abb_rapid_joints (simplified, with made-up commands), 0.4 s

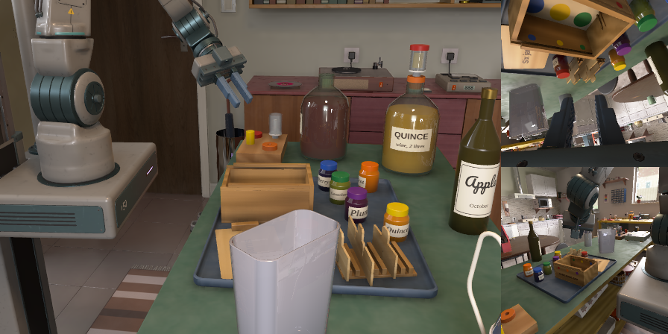R joints -78 4 -34 139 -62 56 -33, 396 98 247, 55 -52 -65, 78 60 18, 22. Torso joints 515. Camera 478 -916 466, -6 94 -35, 100 6 -1
MoveAbsJ [-77.8,4.3,-33.6,139.2,-61.8,56.0,-33.3], v10, fine, tool0;
g_MoveTo 21.6;
Set_torso [514.9];

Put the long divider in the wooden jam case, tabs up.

MoveAbsJ [-64.0,9.4,-45.0,133.4,-47.8,35.8,-55.4], v300, fine, tool0;
